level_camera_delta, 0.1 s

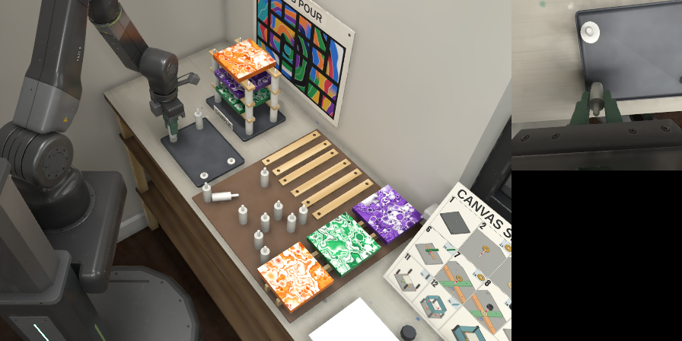R -238 1059 1012, 0 100 0, 58 0 -81, 20. Base. Camera 1919, 0 78 63, 100 0 0

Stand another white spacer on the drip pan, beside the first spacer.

R501512500500500500480 B500500500
